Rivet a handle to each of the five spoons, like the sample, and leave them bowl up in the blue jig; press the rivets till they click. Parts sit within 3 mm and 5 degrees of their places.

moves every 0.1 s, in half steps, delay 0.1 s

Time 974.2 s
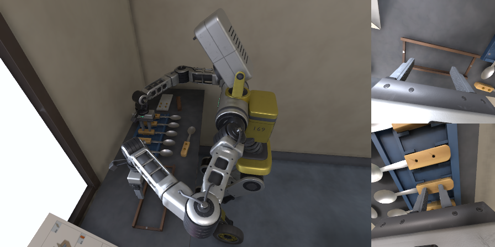C541 R439688450499600500401499513027e491629500 L456671351500600500513500599089e507621301

R502494506
R505478514
R512470537
R520476565
R526488587
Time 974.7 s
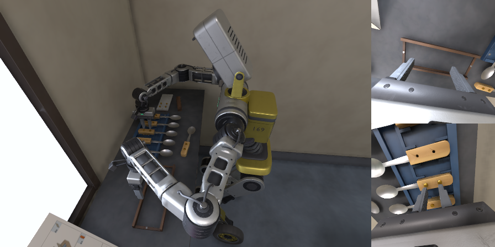C541 R441685454500600500401500512027e493627504 L455672351500600500513500599089e507621301

R528494594
R530498598
R533500602
R533502604
R533502602e558494562 Le502500500
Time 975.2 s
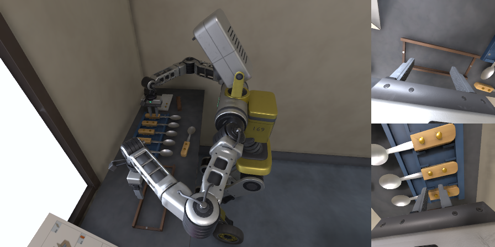C541 R448683479499600500401499512027e505626524 L455671351500600500513500599089e507621301

R531500602
R531500602
R530502600
R530506594
R525512585
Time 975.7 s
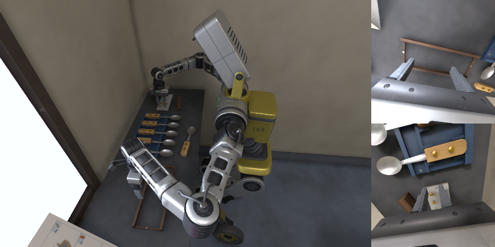C541 R457683506500600500401500512027e521625539 L455671351500600500513500599089e507621301

R521522573
R515528547
R507528522
R502516506
R500506500
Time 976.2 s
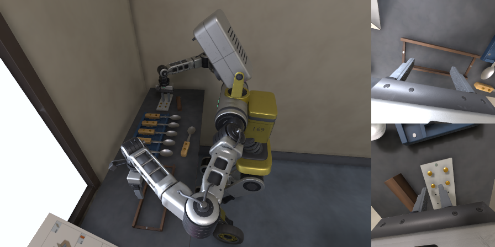C541 R462689522500600500401500512027e530628545 L455671351500600500513500599089e507621301

hold
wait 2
R500508500
R500516500
R500520500
R500516498
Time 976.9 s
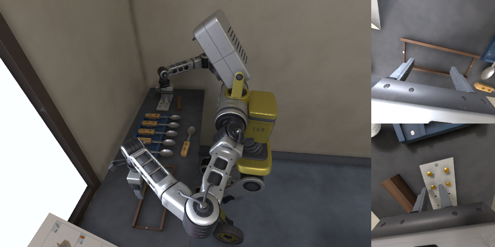C541 R462691522500600500401500512027e530629544 L455671351500600500513500599089e507621301

R500510498
hold
hold
R500500500500500500473
hold
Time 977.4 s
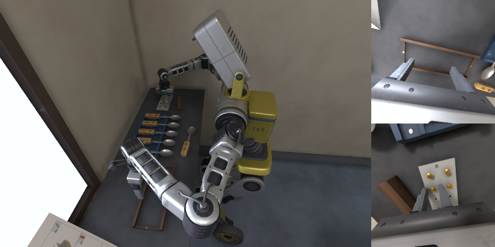C541 R462693521500600500401500512027e530629544 L455671351500600500513500599089e507621301

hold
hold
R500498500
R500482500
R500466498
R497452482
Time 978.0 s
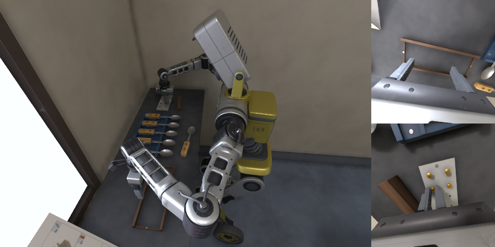C541 R462692521500600500401500512011e530629544 L455671351500600500513500599089e507621301

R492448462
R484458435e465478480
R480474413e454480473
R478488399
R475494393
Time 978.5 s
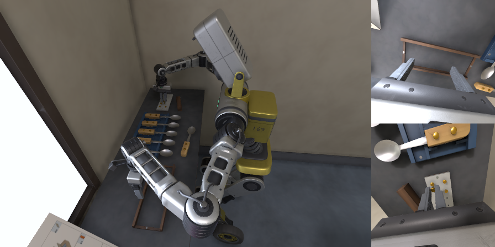C541 R459681509500600500401500512011e523624541 L455672351500600500513500599089e507621301

R475498389
R475500387
R475500389
R475500389
R475500389
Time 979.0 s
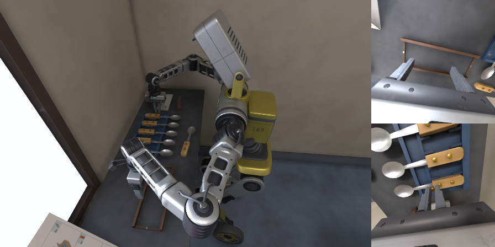C541 R452680479500600500401500512011e507624527 L455671351500600500513500599089e507622301

R475500389
R477502391
R477502393
R478502399
R480504409
